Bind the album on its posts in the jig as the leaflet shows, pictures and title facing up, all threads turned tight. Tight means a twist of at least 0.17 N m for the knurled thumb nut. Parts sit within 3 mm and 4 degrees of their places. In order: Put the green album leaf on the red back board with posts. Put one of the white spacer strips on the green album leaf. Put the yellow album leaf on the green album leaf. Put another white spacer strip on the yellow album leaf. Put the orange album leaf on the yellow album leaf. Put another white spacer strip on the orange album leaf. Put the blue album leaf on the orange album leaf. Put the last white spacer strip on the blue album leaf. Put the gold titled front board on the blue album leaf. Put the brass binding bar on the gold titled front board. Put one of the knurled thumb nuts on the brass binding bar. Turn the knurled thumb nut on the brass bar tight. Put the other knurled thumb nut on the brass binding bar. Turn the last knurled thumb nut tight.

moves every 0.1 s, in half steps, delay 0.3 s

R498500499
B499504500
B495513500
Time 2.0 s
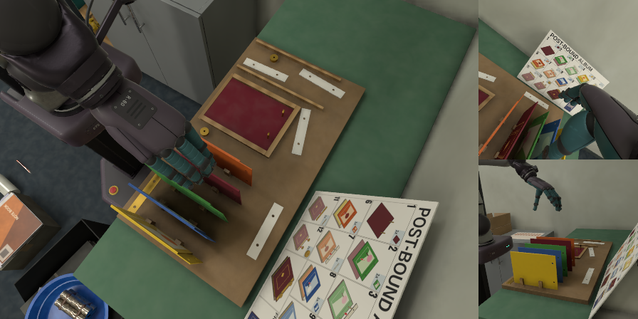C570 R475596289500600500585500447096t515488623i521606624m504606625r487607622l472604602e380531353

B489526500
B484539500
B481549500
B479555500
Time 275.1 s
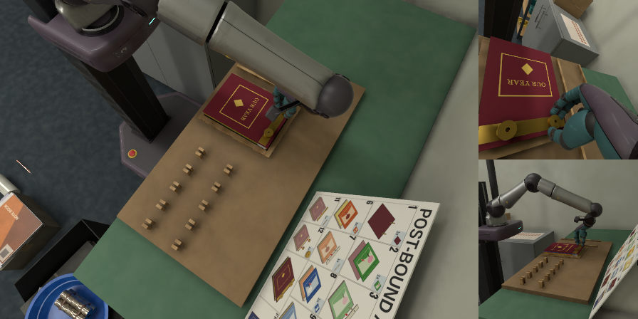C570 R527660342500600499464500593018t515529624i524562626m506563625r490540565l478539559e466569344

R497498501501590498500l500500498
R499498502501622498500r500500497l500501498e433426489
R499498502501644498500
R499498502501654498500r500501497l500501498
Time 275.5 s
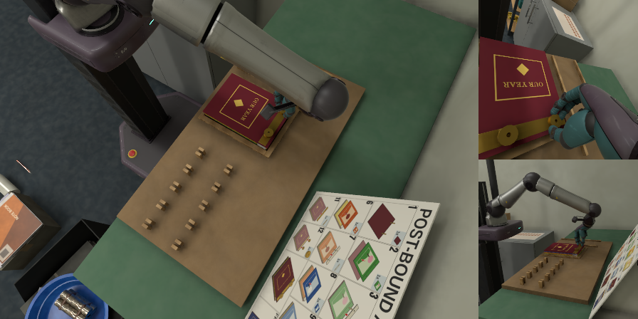C570 R527660342500600499476501597016t514531624i524562625m506562625r490540562l479540556e464567343

R500498500501656498500
R498498499500658500500
R498498499498658499500t502520493i498490497m500493497r499501499l500501498
R498498499498658499500
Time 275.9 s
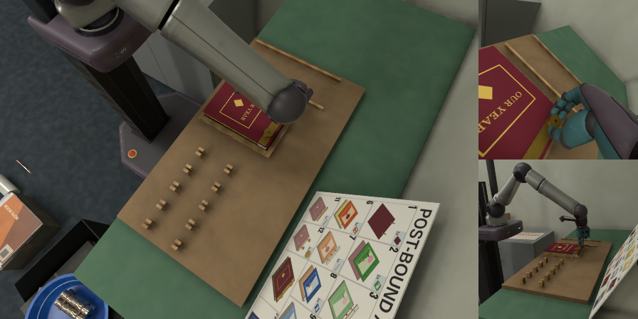C570 R527660342500600500548500588016t515531624i524562625m506561625r491540558l479541553e452554342

R498498499498654499500
R496498498498652499500r500502499e547460616
R499496497496646498500e561474619
R499496497496640498500
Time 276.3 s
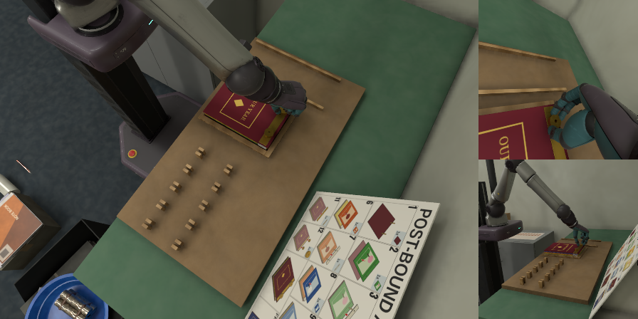C570 R527660343499600500598500518016t515531624i523562625m506561625r490541557l478542551e445541349

R497498496497638501500
R497498496499644502500e558532536
R496498498499650502500
R496498498499654502500
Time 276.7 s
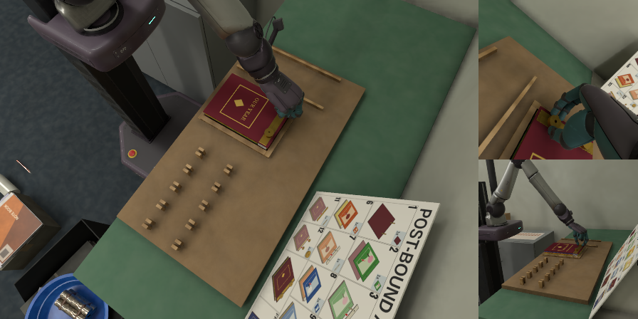C570 R527660342501600501579500439016t514530624i523561625m506561624r490543556l478542551e453536366

R497498501499656502500
R497498501499658502500t501522493m500495498
R497498501502658501500
R497498501502656501500
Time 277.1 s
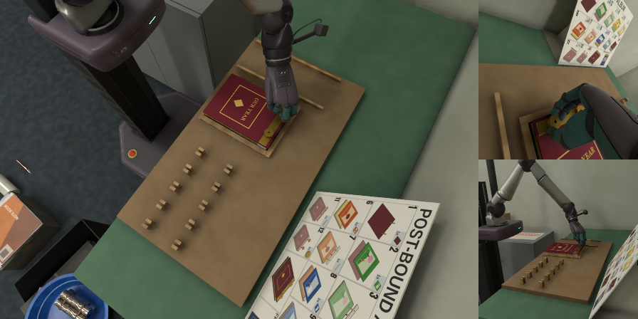C570 R527660342501600500508500400016t514529624i523561625m506560624r490543556l478542551e462542371

R497498501502630501500
R497498501501582503500
hold
R498498499500512500500t504521493i499491497
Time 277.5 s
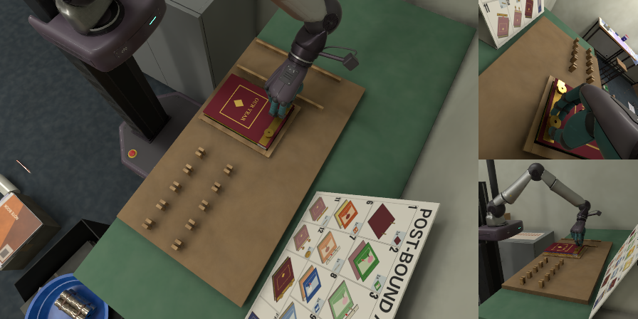C570 R527660342501600500427500432016t513530624i523561625m506560625r490543556l478542551e473556369

hold
hold
Rt503516496i499493498m500495498
R498498499501494498500t501506499i499498499m500498499
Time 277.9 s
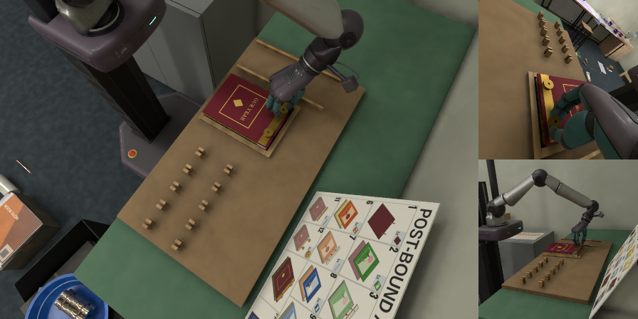C570 R527660342499600500408499462016t512530624i524561625m506561625r490543556l478542551e477562367

R498498499500492500500t500499500i500501500m500501500
R498498499500482500500t500497500i500503500m500504500
R499500497498444499500t499496499i500505500m500506500
R502500496499398497500t500497499i500506500m500506500r500498503l500498504
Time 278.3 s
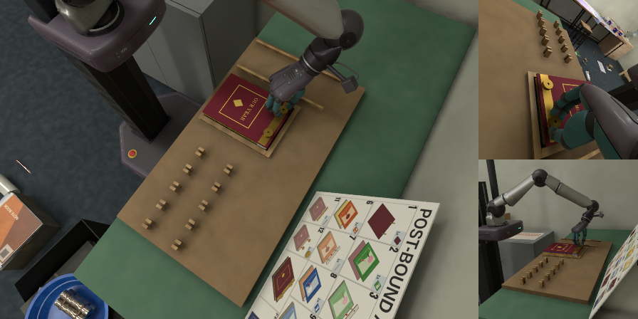C570 R526660342499600500408499462017t513529624i524561625m506561625r490543556l478542551e476562367

R501498498501364498500t501498500l500499503
R502498501500350500500t502500500r500498507l501498505
R502498501500344500500r500500504l500500503
R501498503500342500500t501501500r500500503l500500503
